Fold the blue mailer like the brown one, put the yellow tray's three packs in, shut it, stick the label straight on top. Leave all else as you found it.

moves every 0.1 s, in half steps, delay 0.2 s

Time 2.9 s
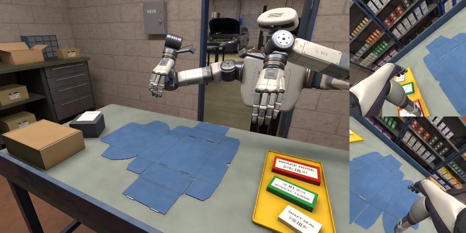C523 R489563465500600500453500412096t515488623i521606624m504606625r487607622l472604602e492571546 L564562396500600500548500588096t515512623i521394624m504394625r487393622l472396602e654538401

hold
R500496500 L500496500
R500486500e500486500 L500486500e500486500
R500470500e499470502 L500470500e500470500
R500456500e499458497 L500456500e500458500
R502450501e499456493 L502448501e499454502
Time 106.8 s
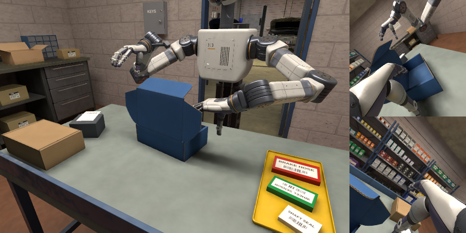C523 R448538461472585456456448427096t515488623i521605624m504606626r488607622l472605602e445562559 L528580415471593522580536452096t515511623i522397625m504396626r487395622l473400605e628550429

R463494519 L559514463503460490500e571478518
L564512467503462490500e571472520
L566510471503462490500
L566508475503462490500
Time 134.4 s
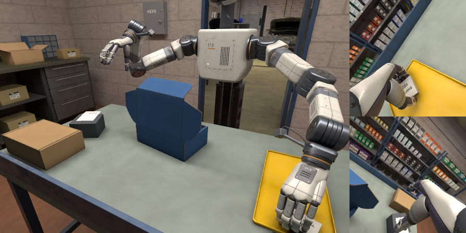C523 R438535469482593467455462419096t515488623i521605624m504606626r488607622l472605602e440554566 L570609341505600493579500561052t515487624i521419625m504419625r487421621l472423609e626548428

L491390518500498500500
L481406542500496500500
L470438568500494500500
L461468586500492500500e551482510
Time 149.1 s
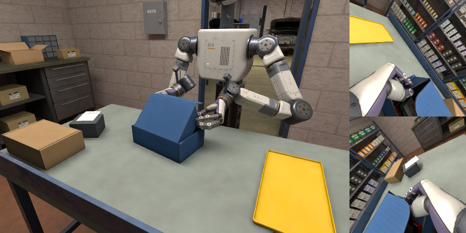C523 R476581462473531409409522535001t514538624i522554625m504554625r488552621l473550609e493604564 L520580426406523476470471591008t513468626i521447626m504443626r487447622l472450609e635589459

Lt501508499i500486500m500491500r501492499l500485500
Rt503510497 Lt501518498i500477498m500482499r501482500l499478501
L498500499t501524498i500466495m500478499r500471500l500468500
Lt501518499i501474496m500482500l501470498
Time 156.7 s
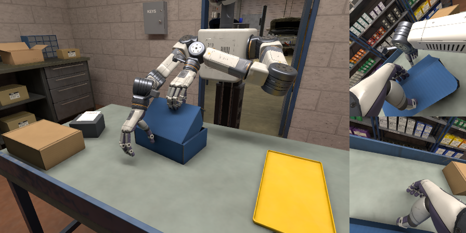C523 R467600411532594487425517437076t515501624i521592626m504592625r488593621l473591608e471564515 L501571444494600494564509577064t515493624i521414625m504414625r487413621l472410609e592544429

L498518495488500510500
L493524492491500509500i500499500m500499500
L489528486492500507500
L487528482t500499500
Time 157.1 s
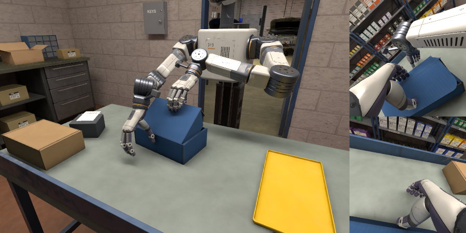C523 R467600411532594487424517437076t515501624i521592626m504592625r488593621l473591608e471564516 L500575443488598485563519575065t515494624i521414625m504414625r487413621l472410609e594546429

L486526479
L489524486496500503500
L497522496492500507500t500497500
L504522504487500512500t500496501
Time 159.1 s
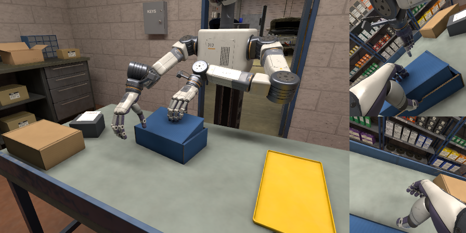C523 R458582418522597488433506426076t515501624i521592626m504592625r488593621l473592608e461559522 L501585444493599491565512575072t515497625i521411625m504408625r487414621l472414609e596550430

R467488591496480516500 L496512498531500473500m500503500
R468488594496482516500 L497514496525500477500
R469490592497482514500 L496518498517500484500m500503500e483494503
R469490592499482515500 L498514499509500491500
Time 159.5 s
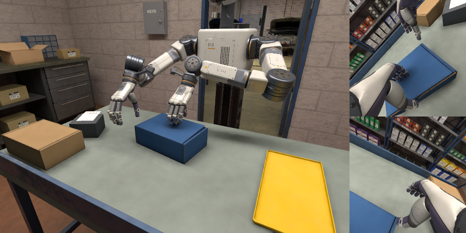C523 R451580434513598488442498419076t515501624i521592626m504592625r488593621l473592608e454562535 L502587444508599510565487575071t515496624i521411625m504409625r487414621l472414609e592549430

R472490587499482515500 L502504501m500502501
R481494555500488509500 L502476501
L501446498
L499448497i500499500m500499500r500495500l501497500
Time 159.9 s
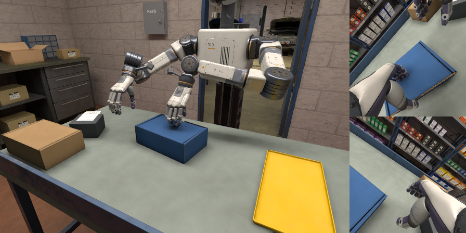C523 R445577452503599488453491412076t515501624i521592626m504592625r488593621l473592608e446562555 L502587445513598515564480574071t515496624i521410625m504411625r487414621l472414609e590547430

L503476499m500498500l500494499
hold
hold
L498500499
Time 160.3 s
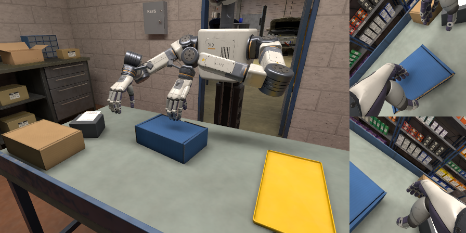C523 R445578453504599488453491412076t515501624i521592626m504592625r488593621l473592608e445562557 L502579445514598515564479574071t515496624i521410625m504410626r487409621l472408608e589544430

hold
hold
Rt500499500i499503500m500495499r500499500
Rt500494501i497507500m500477491r500483497l500496501
Rt500490500i495511499m501457470r501456480l504468499
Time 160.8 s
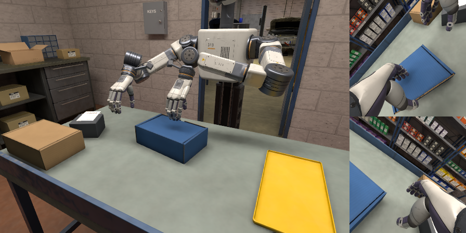C523 R445578453504599488453491412076t515501624i521592626m504592625r488593621l473592608e445562557 L502579444514598515564479574071t515496624i521410625m504410626r487409621l472408608e589544430

Rt500489499i495510498m502459455r502452460l507448478
Ri497506498r503467450l505455454
Rt500496499r501489465l502480455
Rm500498493r501498484l499500475
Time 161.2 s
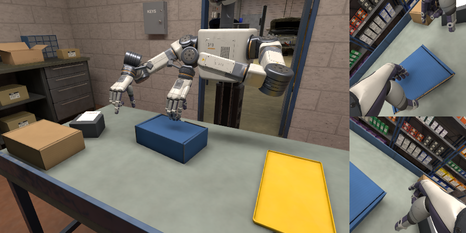C523 R445578453504599488453491412070t515490624i516604624m506545583r489541583l479539588e445562557 L502579444514598515564479574071t515496624i521410625m504410626r487409621l472408608e589544430

Rm500500495r500500495l500502491
Rl500501497
Rl501500498
Rl500500498
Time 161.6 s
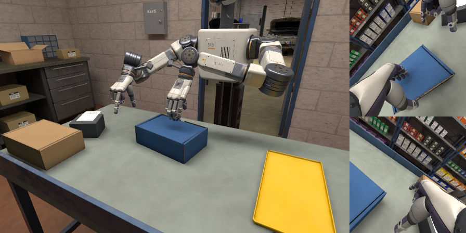C523 R445578453504599488453491412071t515488623i516605624m506544575r490540566l478539561e445562557 L502579444514598515564479574071t515496624i521410625m504410626r487409621l472408608e589544430

hold
R494500504499498502500t500506501i499488502 L502498501502504501500t500507500i500493501m500493500r500493500l500495498
R469496518496492503500t500511501i499482497 L506488496501516503500t500516498i500485499m500484499r500488500l500488494
R441494533491486504500t500513501i499483495 L514480489500530504500
R426492543490482506500t500511498i500486486e482478571 L522476480498536504500t500509499r500493500
R426494545490480506500t500511493i501489486 L525482472498538504500m500497500r500494500l500498499
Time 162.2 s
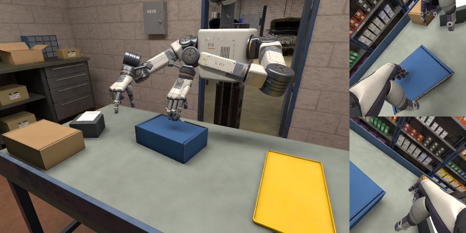C523 R443577454503599488456490411060t515494624i515594625m506544574r490540566l478539559e445562559 L502579444514598515567480571085t515503624i521402626m504403626r487403622l472403606e590543429

R426494543490480506500t501513484i501496492 L528488467499538506500i500499500l500499500
R428500540491480504500t501511484i501497495 L528494463499538506500
R428506540491480504500t500508494i500499499 L527496460500538504500
R427514542490480506500t500508502i502489495m500500497r500501498l501501498 L527498460500538504500
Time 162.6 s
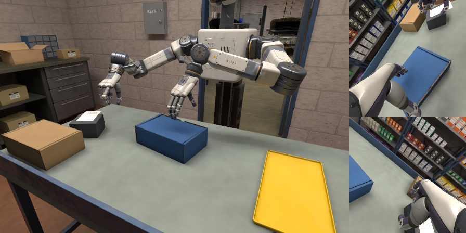C523 R426576464501598480470481406034t516512614i516578609m506544574r490540566l478539559e441557575 L508575438513599510586483548096t515512623i521394624m504394625r487393622l472395602e603542426

R428524540490482506500t500501498i500499499m500500499r500501500l501500500 L525498459500538504500
R431528539490482506500t501507495i501494498m500500498r500500499l501500499 L525500459500538504500
R434534538490480506500t500498495i499505501m500500502r500500501l500500501 L523500458500538504500e532496498
R434534538490480506500 L523502458500538504500e528494498
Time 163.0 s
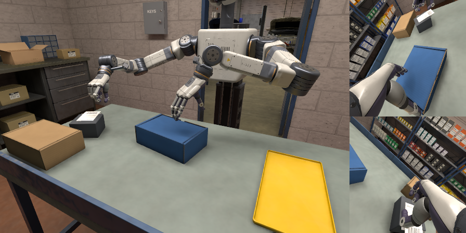C523 R413578471500597475482475405023t516520611i517571606m506544573r490541565l479539558e442556581 L512574431513599506595486527096t515512623i521394624m504394625r487393622l472396602e609542426

R434536538490480506500i499505501r500500501l500500501 L520498456497538505500
R440532535492482507500 L518498455497538505500
R463520519496488504500 L517500457500538504500
R487506507 L517502457500538504500
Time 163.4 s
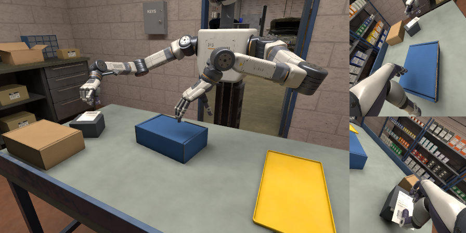C523 R399585478501595468496468405027t516518606i516576607m506544574r490541566l479539559e443558583 L517574422511599503599489501096t515512623i521394624m504394625r487393622l472396602e615542426

L517500457500538504500
L517498457498538504500
L513498457498538504500
L511500461497536505500
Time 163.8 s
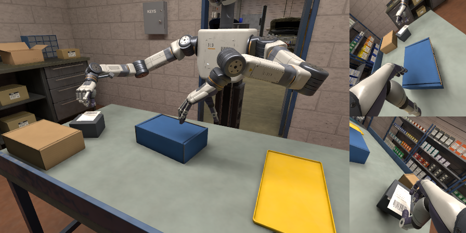C523 R395587481501594466502466406027t516518606i516577607m506544575r490540566l479539560e443559581 L521574412507600500596493471096t515512623i521394624m504394625r487393622l472396602e615542426

L505500476498522504500
hold
hold
R500500500
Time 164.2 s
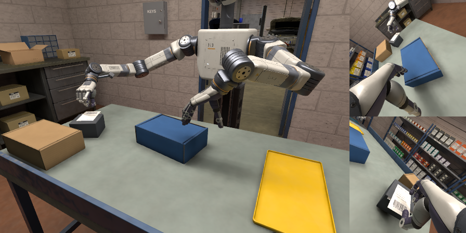C523 R395587481501594466502466406027t516518606i516577607m506544575r490540566l479539560e443559581 L522574406504600498588495453096t515512623i521394624m504394625r487393622l472396602e612542426

hold
R498516499
R500538500
R500546500
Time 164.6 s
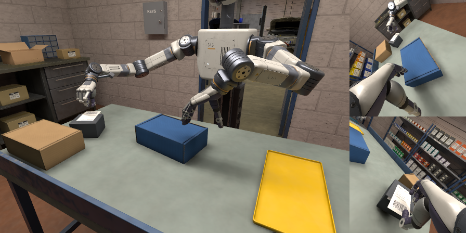C523 R395588481501594466502466406027t516518606i516577607m506544575r490540566l479539560e443559581 L522574406504600497588495453096t515512623i521394624m504394625r487393622l472396602e612542426

R500536500
R500522500
R500518500
R500512500
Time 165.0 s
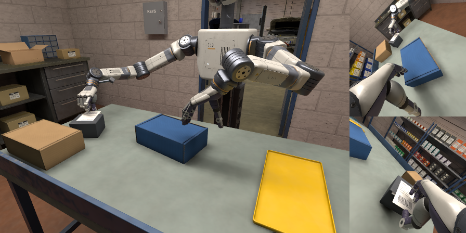C523 R394595481501594466502466406027t516518606i516577607m506544575r490540566l479539560e444562580 L522574406504600497588495453096t515512623i521394624m504394625r487393622l472396602e612542426

hold
R500502500
hold
hold
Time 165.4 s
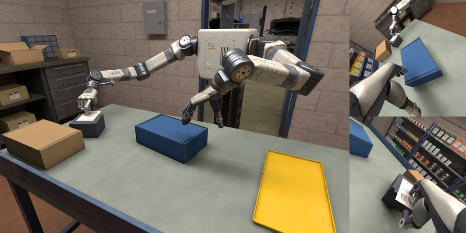C523 R394597481501594466502466406027t516518606i516577607m506544575r490540566l479539560e445563580 L522574406504600497588495453096t515512623i521394624m504394625r487393622l472396602e612542426

R501500498t501505500i501495500
R500500496
hold
Rt500502500i500495500
hold
R500502500i500495500
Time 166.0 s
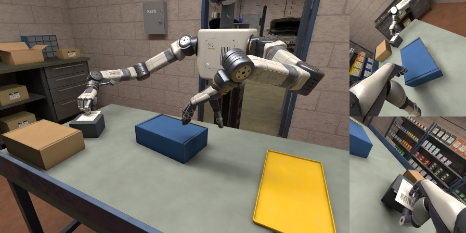C523 R394597480501594466502466406021t517522606i517573607m506544575r490540566l479539560e445563580 L522574406504600497588495453096t515512623i521394624m504394625r487393622l472396602e612542426

R500502500t500496500i501495500
R500502500
R500500500i501496500
R500496500i500496501
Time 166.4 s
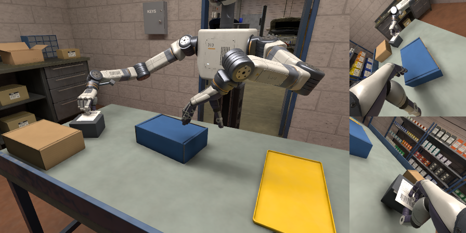C523 R395597480501594466501466406019t517522606i517569607m506544575r490540566l479539560e445563580 L522574406504600497588495453096t515512623i521394624m504394625r487393622l472396602e612542426

R500492500i500496501
R500488500i500495500
R500486500i501495500
R498486499i501495500
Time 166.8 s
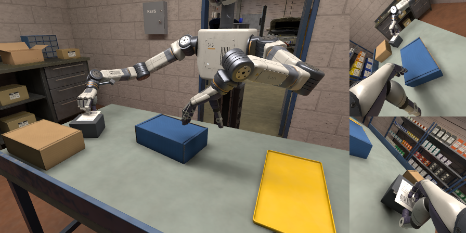C523 R395596480501594466502466406020t517519606i518565608m506544574r490540566l479539560e445563580 L522574406504600497588495453096t515512623i521394624m504394625r487393622l472396602e612542426

R499486497i501495500
R500490496i500495500
R501492494i500495500
Ri500495500
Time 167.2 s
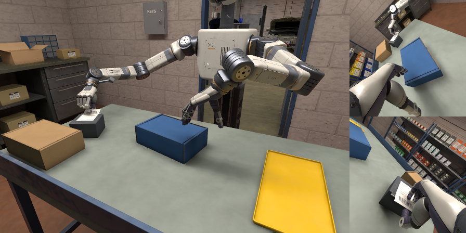C523 R394593480501594466502466406017t517519606i519559608m506544574r490540566l479539560e444562580 L522574406504600497588495453096t515512623i521394624m504394625r487393622l472396602e612542426

R500496496i501495499
Rt500505499i501496497m500500499r500500499l500500499
R499498497t500505500i500497499m500500499r500499500l501500500
Rt500505500m500500501r500500501l501500500
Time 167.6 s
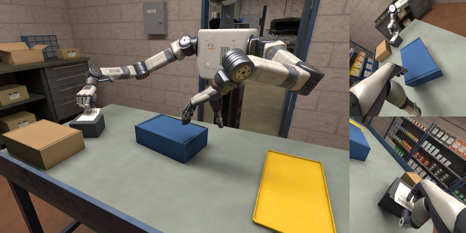C523 R395592479501594466502466406014t517519606i519554608m506544574r490540566l479539560e444561579 L522574406504600497588495453096t515512623i521394624m504394625r487393622l472396602e612542426

Rt501504500m500500501r500500501l500500501
Rt501505500
Rt501505500
Rt500505500
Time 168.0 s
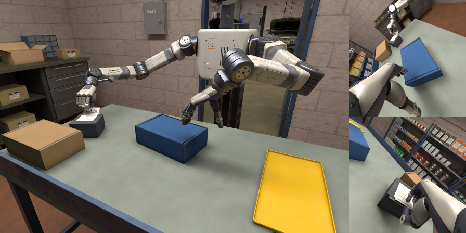C523 R394592478501594466502466406006t517526606i519551607m506543574r490540566l479539560e444561579 L522574406504600497588495453096t515512623i521394624m504394625r487393622l472396602e612542426

Rt500505500
Rt500505500
Rt500505500
Rt500505500
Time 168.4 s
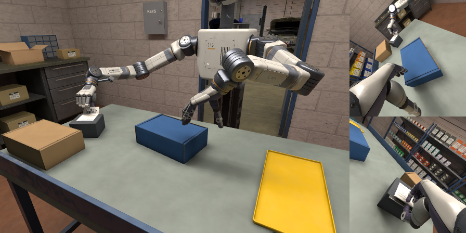C523 R394592478501594466502466406000t518532606i519551607m506543574r490540566l479539560e444561579 L522574406504600497588495453096t515512623i521394624m504394625r487393622l472396602e612542426

Rt500505500
Rt500500499
Rt500504497i501495497m500500498r500500498l500500498
Rt501508494i502491494m500500497r500500497l501500497
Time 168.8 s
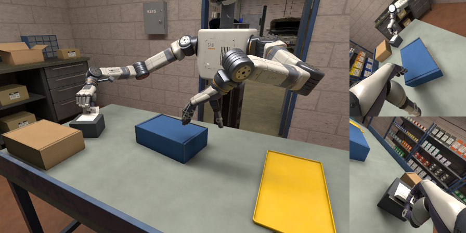C523 R394592478501594466502466406000t518537607i519551608m506543574r490540566l479539560e444561579 L522574406504600497588495453096t515512623i521394624m504394625r487393622l472396602e612542426

Rt502512493i503488492m500500497
Rm500500497r500500497l501501497
R500474496m500500497r500500497 L500512500
R501430485t501510495m500500497r500500497l500500498 L500530500
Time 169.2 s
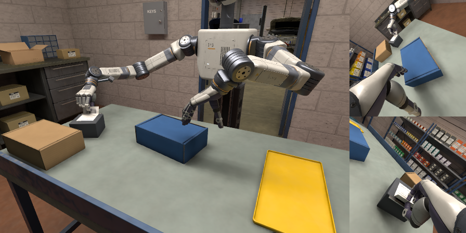C523 R394592478501594466502466406000t518538605i519551607m506543572r490540564l479539558e444561578 L522574406504600497588495453096t515512623i521394624m504394625r487393622l472396602e612542426

R503394472500502500500m500500497r500500497l500500498e480456486 L502534501
R507386468499506502500m500500497r500500497l500500498 L503520499
R528404463497510501500m500500497l500501498
R559428458496516500500m500500497r500501497l500501498
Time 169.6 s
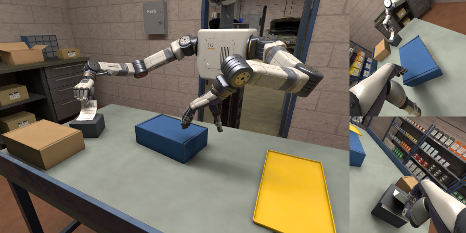C523 R395580475501594466501466406000t518538605i519550607m506544568r490540561l479540555e442557576 L522578406504600498588495453096t515512623i521394624m504394625r487393622l472396602e612544426

R587460457496520500500
R601482459496520503500m500501498l500501498
R608496458495520502500
R610502459496520500500m500501498r499501499
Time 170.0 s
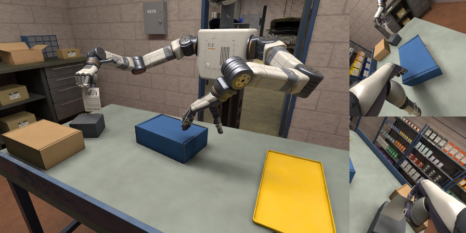C523 R405565467496593464492464407000t518538605i519550607m507544565r490541557l478541552e440553577 L522579405504600497588495453096t515512623i521394624m504394625r487393622l472396602e612544426

R610502459496520500500
R610502459496520500500
R608502458496520500500r500502499
R608500460496522500500 L500500500
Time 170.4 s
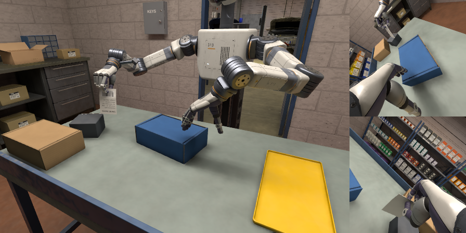C523 R430565458489592463478461411000t518538605i519550607m507545563r490542556l478542551e442558575 L522579406504600497588495453096t515512623i521394624m504394625r487393622l472396602e612544426

R608500460496522500500
R608500460496522503500
R608500458496520503500
R608498458496520503500
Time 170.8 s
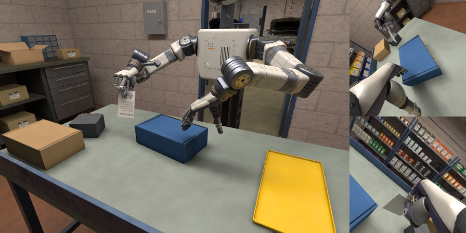C523 R452565450483591461465458416000t518538605i519550607m507545562r490543556l478542551e448568559 L522579406504600497588495453096t515512623i521394624m504394625r487393622l472396602e612544426

R608500460496520503500
R609500461496520503500e563520397
R609502461496520500500e568512400
R610500459496522500500e577506400
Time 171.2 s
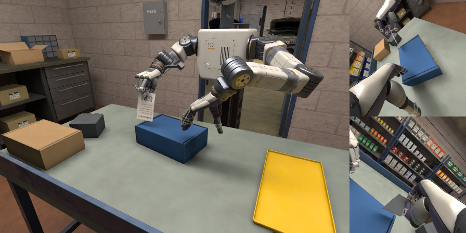C523 R471565443477590462456456422000t518538605i519550607m507545562r490543555l478542551e457573544 L522579406504600497588495453096t515512623i521394624m504394625r487393622l472396602e612544426

R582500470497516501500
R541500485499508502500
hold
hold
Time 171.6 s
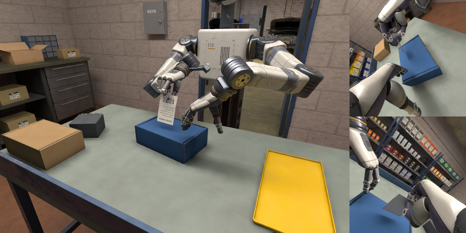C523 R493565435471588463445453431000t518538605i519550607m507545562r490543555l478542551e472575524 L523579405504600497588495453096t515512623i521394624m504394625r487393622l472396602e612544426

R497500501
R499502497500500500500
R493514492495506502500
R485524486489510504500
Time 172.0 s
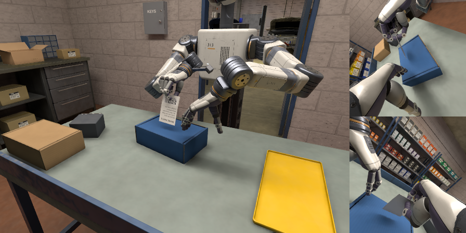C523 R492565435471588463445453431000t518538605i519550607m507545562r490543555l478542551e472575524 L522579406504600497588495453096t515512623i521394624m504394625r487393622l472396602e612544426

R480530481487514504500i503489491
R484530483487514504500
R503534504491508504500
R520534526 L496500504
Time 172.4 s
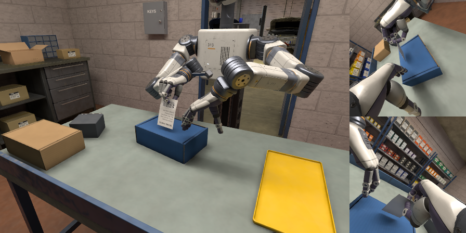C523 R490568432467585460442448437000t518538605i519550607m507545562r490543555l478542551e473577526 L522579406504600497588495453096t515512623i521394624m504394625r487393622l472396602e612544426

R528536537 L471502521
R524538532e503520524 L449506539
R519544525e503518524 L435508548
R516548522e505520525 L434506547
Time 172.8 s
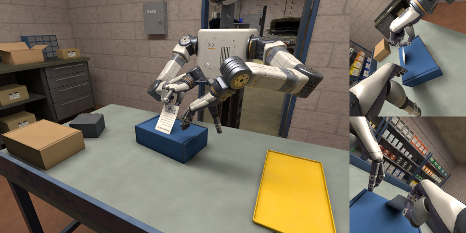C523 R493576436464583457441444442000t518538605i519550607m507545562r490543555l478542551e475583531 L519579408504600497588495453096t515512623i521394624m504394625r487393622l472396602e609545427

R514552516e507520526 L434506550
R509548509e504518522 L443512547500500500500
R503532504e503510513 L460532543
L480546535
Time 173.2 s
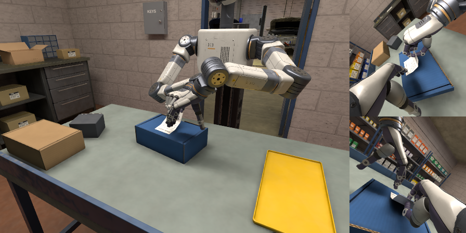C523 R496585440464583458441444442000t518538605i519550607m507545562r490543555l478542551e476586535 L507581417504600497588495453096t515512623i521394624m504394625r487393622l472396602e601545427

L495534520
hold
L500500500
hold
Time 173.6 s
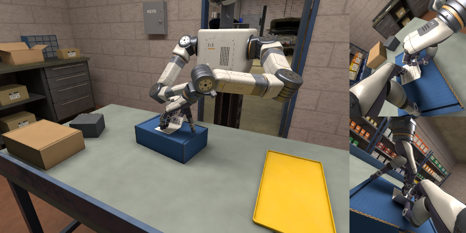C523 R496589441464583458441444441000t518538605i519550607m507545562r490543555l478542551e476587537 L502588424505600498588495453096t515512623i521394624m504394625r487393622l472396602e598549429

Rt501509496i503488491
hold
Rt501506498i502491494
Rt500502499i500498498 L500508500
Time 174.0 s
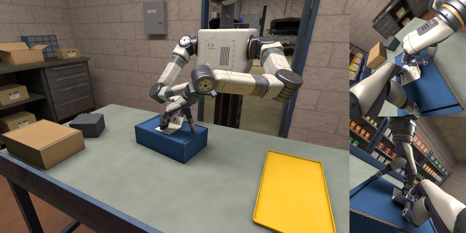C523 R496589441464583458441445441000t518538605i519550607m507545562r490543555l478542551e476587536 L502588424504600497588495453096t515512623i521394624m504394625r487393622l472396602e598549429

Rt500499500i500501500 L500514500
Rt500496500i499504500 L500520500e502502501
R500500500t500494500i499507500m500500501 L502522501
R498496499t500490501i498513500m500500502r500499502l500499501 L503522499
